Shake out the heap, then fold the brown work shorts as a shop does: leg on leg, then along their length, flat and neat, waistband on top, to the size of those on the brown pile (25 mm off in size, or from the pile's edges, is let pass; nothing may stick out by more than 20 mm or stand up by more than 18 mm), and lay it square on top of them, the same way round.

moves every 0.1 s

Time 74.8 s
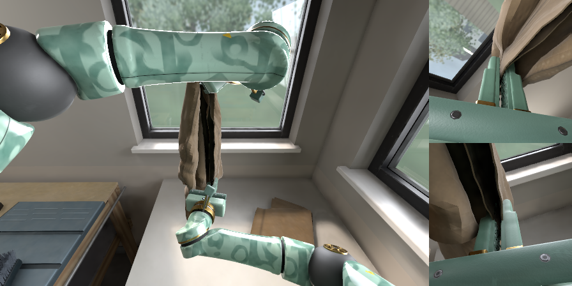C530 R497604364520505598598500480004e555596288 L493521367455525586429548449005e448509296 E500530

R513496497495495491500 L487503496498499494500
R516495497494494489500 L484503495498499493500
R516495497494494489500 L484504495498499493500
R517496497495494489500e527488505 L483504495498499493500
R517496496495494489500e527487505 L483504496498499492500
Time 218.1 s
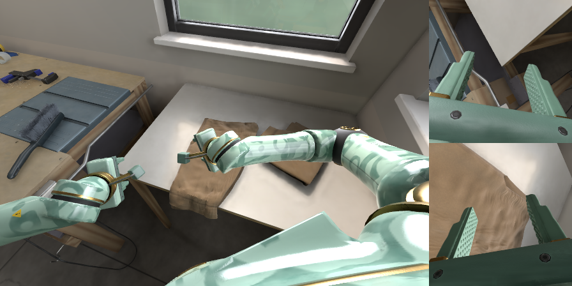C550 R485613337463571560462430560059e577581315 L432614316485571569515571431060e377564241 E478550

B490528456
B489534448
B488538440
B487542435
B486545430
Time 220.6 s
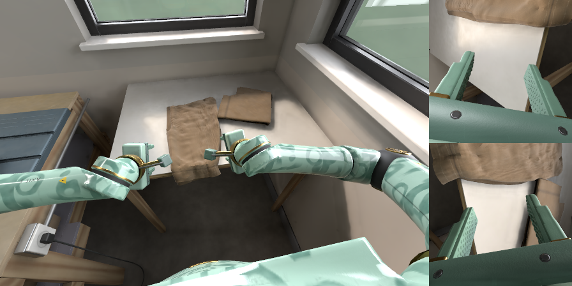C550 R512613337479571567478430568059e595581292 L455614329503571571498571429060e384564271 E492550

E553500
hold
hold
hold
hold
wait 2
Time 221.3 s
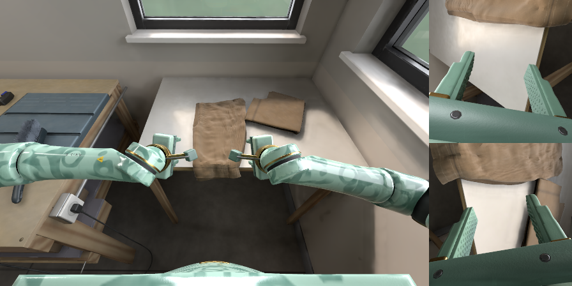C550 R526613334488571569488430570059e603581278 L470614334512571570488571430060e391564287 E500550

R498517493506501501500 L504516494506499499500
R495534486512502501500 L507533488511499498500
R494542480514503502500 L509542483514499498500
R494540480515503502500 L510540482514499498500e514537486
R494541480515502502500 L510541482514499498500e517535486
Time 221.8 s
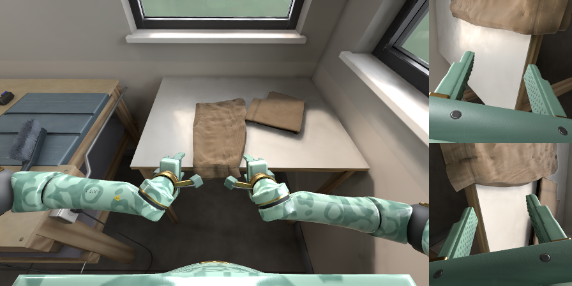C550 R524629328490557581492418557059e601592268 L473629328512557581491582444060e395578282 E500550

R494540482514502502500 L509541485514499498500e519533485
R493539488512501502500 L508540490512499498500e520530487
R492538495510501501500 L508538496510499499500e521525490
R493538500509501501500 L507537500509499499500e523523492
R494534501509501501500 L507535501508499499500e523520492
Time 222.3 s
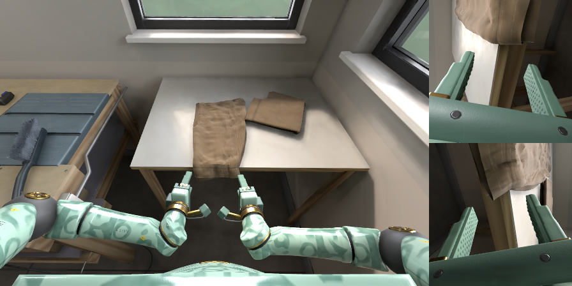C550 R521649323491538592496408538059e593602261 L477649324512539592495592462060e406593275 E500550

R496521500 L504522500505500499500
R499507499
R500500500500500500500 L499500500500500500500
R501500500
hold
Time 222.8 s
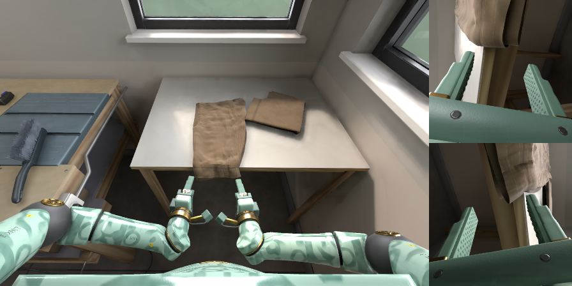C550 R520655323491534594497406534059e589604260 L478655324512534593496594466060e410596274 E500550

hold
hold
R500501503506499500509 L502501503506501499508
R500502506511498501517 L504503505512502498516
R500502506514497502500 L505504506514503498500
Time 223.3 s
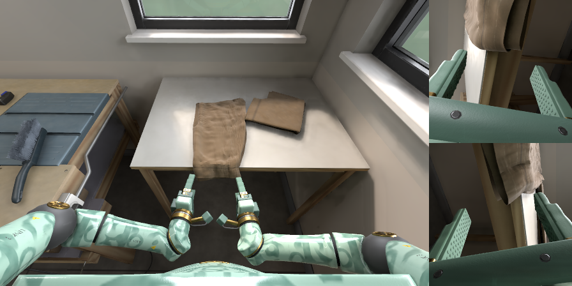C550 R520656325490524597498403524076e587605260 L479656326514524596497597476076e412598273 E500550

R500501505514496502508e491502502 L505503505514504498508
R500502505514496502500 L505503505514504498500
R500501507513497502500 L505504506513503498500
R499501512508498501500 L505502512509502498500
R498500519 L505500519
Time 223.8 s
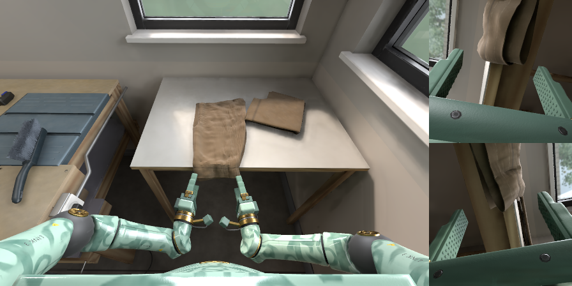C550 R520656330484503599500400503084e582607261 L482657330519503598500600497084e420602271 E500550

R498500523 L504499523
R497500523 L504500523e510494512
R497499523 L504499522
R497500521 L504499520
R498499513 L502500513
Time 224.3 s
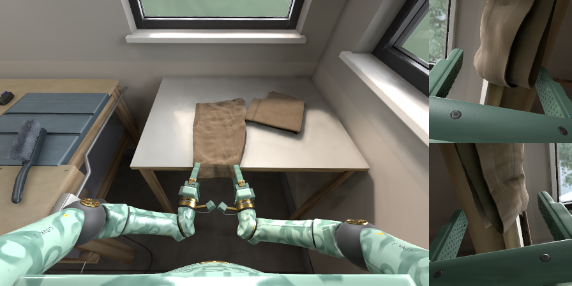C550 R518656341484504599500400504084e577605266 L484657342519503598500600497084e426600276 E500550

R499500504
L500499500
hold
hold
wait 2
R501500499
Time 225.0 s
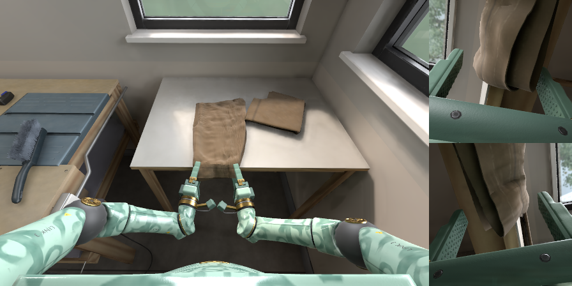C550 R518656342484504599500400504084e576605267 L484657342519503598500600497084e426600276 E500550

hold
R500500499
hold
hold
R499498504500500500492 L501499502500500500492
R498496508501500500472 L502498504499500501472
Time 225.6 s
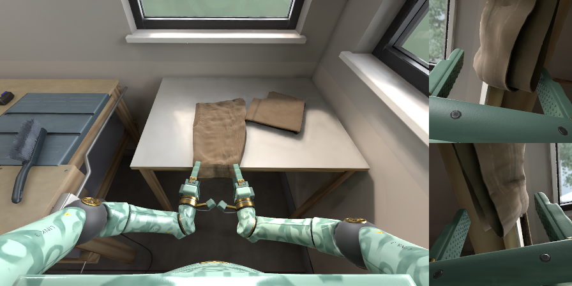C550 R518656343484504599500400504062e576605267 L484657343519503598499600497067e426600276 E500550

R498493505 L502495502
R499492499500500500478 L501493498500500500478
R501492494 L499492496
R501493494500500500490 L499492495501500500490
R501494496500500500490e504497502 L499491495501500500490
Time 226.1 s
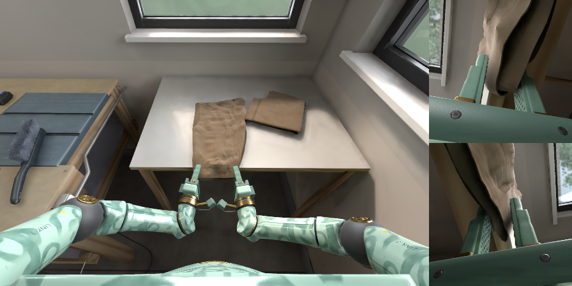C550 R518653341484504599499400504024e578604266 L484656341519506598499600494030e424599276 E500550

R499494497501500500490e501497503 L500487495503500500490
R500496497501500500490 L500487495504500500490
R500497496501500500493 L500485495505500501490
R500497496501500500493 L500484495505499501490
L500484495506499501490
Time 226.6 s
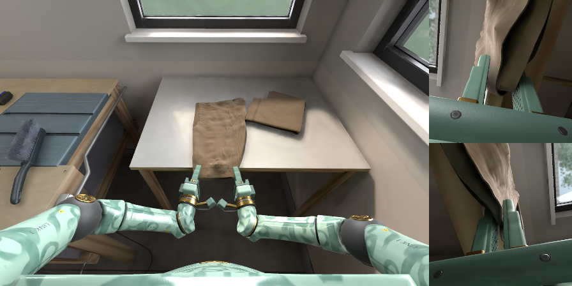C550 R518652341484503599499400503008e579603266 L484657341519509598500600491026e424598276 E500550

hold
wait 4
R500497494
R500497493
R500497494
hold
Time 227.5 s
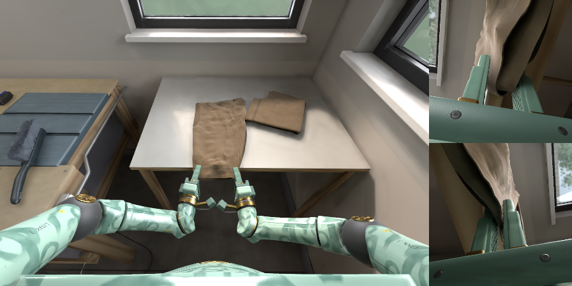C550 R518652340484503599499400503008e579604266 L484657341519509598500600491026e424598276 E500550

R499497496500500500500
hold
L499484494506500502536
hold
hold
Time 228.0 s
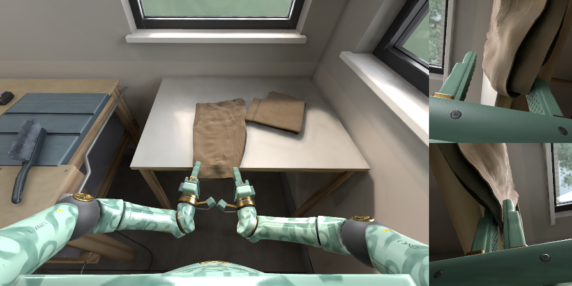C550 R518651341484503599499400503008e579604268 L484654342520506598499600495062e422598278 E500550

L500499500502499500500
hold
hold
hold
hold
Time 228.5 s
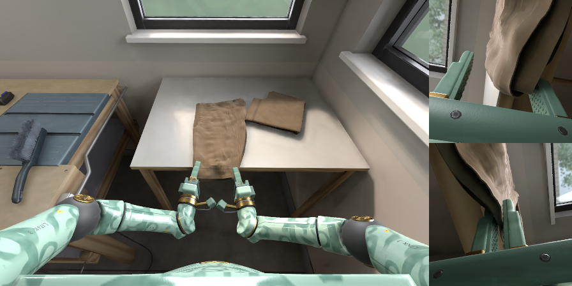C550 R518652341484503599499400503008e579604268 L484653342519504598499600496062e423599278 E500550

hold
hold
hold
L500499499
hold
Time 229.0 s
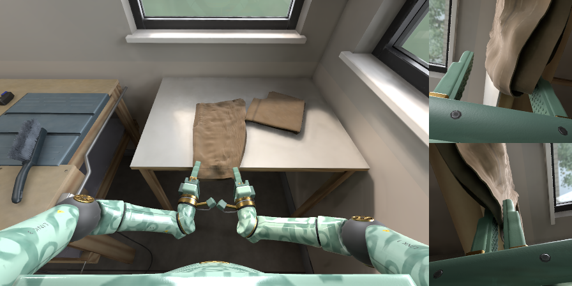C550 R518651341484503599499400503008e580604267 L484653342519504598499600496062e423599277 E500550

hold
L500498496
L499497493501500500482
L498496492
L499496494
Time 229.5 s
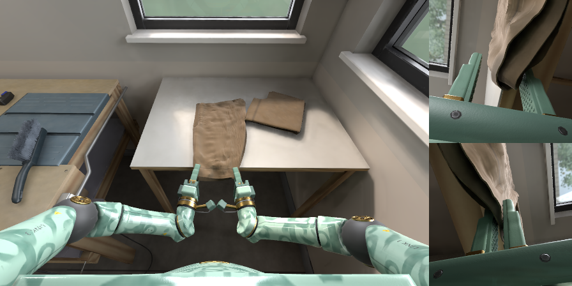C550 R518651341484503599499400503008e580604267 L484652339519503598499600497044e422599277 E500550

L499497497
hold
hold
L500499499500500500484
hold
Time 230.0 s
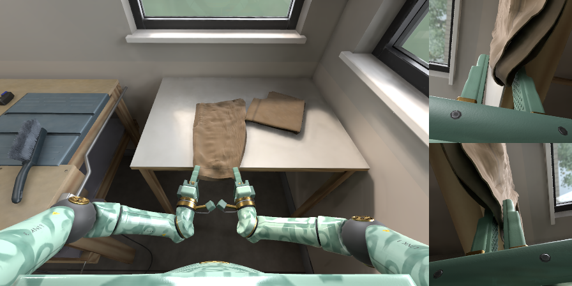C550 R518651341484503599499400503008e580604267 L484652339519503598499600497028e421599276 E500550

hold
hold
hold
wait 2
L501501501500500499472
L501502501
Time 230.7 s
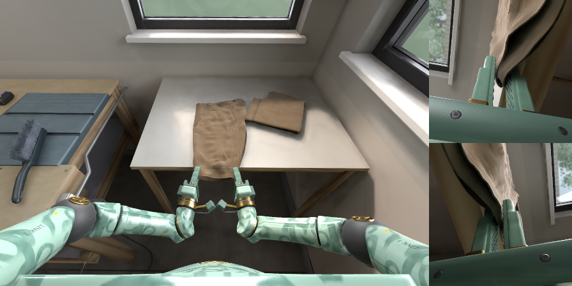C550 R518651341484503599499400503008e580604267 L484652339519503598500600497006e421599276 E500550

hold
L500500500
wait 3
R501493496494501500500 L499493497494500501500e488490508
R502486492488501500500 L499486493488500501500
R501482490486500500500 L498483491485500501500
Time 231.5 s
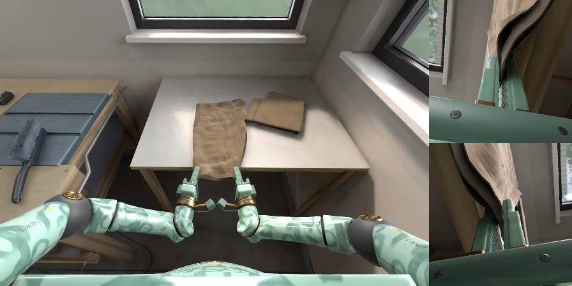C550 R518649339485512598499401512008e584602267 L484650338519512597499599488005e417596279 E500550

R501482489486500500500 L499483491486500500500
R501482489486500501500 L499483491486500500500
R500482489486500501500e517488504 L499482490485500500500
R500479489486500500500 L500479489485500500500
R500475488485500500500 L500476488485500500500e485482507
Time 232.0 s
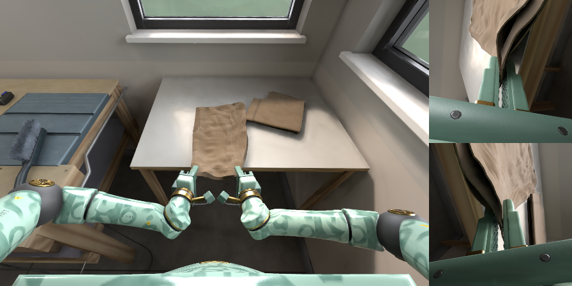C550 R518639334484537592500407537008e595596269 L483641333519537591499593462005e406588282 E500550

R500473487485500501500 L500474487485500501500e486482507
R500472486485501501500 L500474486485500501500e488484506
R499472486485501500500 L500474486485500500500e490485506
R499473486485500500500 L499474487486500500500
R499473486485500500500 L499473487485500501500
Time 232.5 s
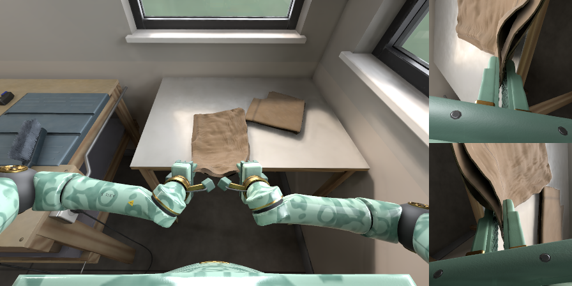C550 R518625326484560579500420561008e599592271 L483627326520560578498580439005e400579285 E500550

R499472487485500501500 L500473487485499501500
R499470491486501501500e494492514 L500472491486499500500
R500468495486501500500e492489519 L500470496486499500500
R499467498486500500500e491487522 L500469498486500501500
R499467498485500500500e490483524 L500469498485500501500
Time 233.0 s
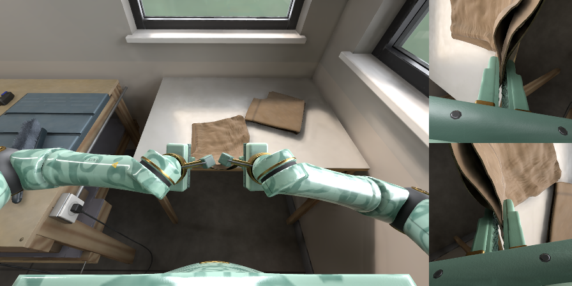C550 R518609322484577561500438579008e596587278 L483611322519578560498562421005e399569290 E500550

R500466498485500500500e491477527 L500469497485500500500
R500466498486501501500e494470528 L500468497486499500500
R499467497486501501500e496465527 L500468497486499501500
R499468497486500500500e498463524 L500470497487500501500
R500479498491500500500 L500481497491500500500
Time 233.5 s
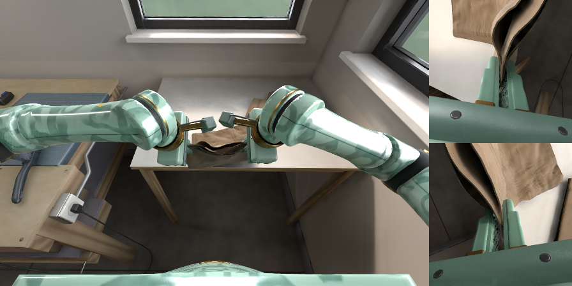C550 R518592321484590540501459591008e593572292 L483595321518590539497540409005e400554297 E500550

L500493498
R500499498499500500500
hold
hold
hold
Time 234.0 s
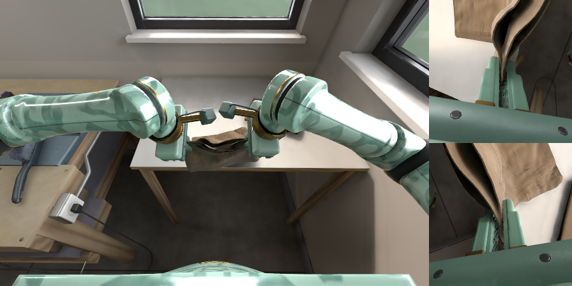C550 R518590321484591537501462593008e593569293 L483593321519591536498537407005e400552297 E500550

hold
R500500500
R500501502
R500501502
R500500501
hold
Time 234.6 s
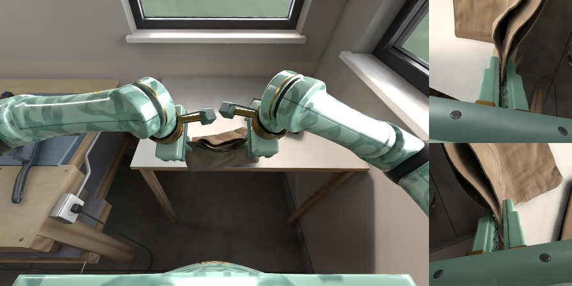C550 R518590322484591537501463593008e593570293 L483593321519591536498537407005e400552297 E500550

hold
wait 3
R495496499499504497500 L496500504499504497500
R491493498499509493500 L493501509498508493500
R487491498499511491500 L489502511498510491500
R487490498499511491500 L489503511498511491500
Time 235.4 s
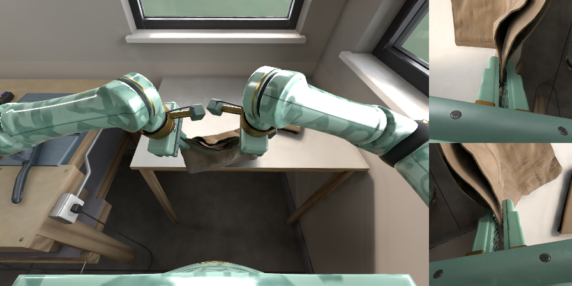C550 R515588322495593537507463593008e587560300 L481594324529590532492536407005e394556292 E500550

R489490497498511492500 L490502510499511491500
R491490497498511492500 L492501510499511491500
R490491497498511492500 L491501510498511491500
R489491497499510492500 L490502510498510492500
R493494498499506495500 L493501507499506495500
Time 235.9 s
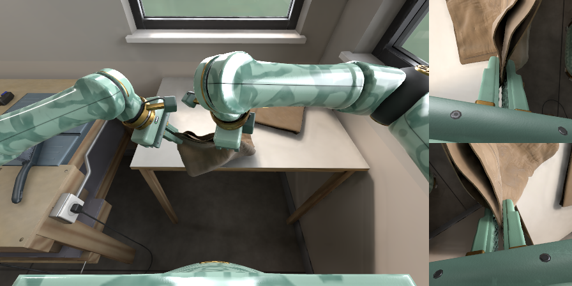C550 R510584320516593534520463591008e573540307 L475595330548585523480536409005e386561283 E500550

R498496499500502498500
hold
R501499499
hold
hold
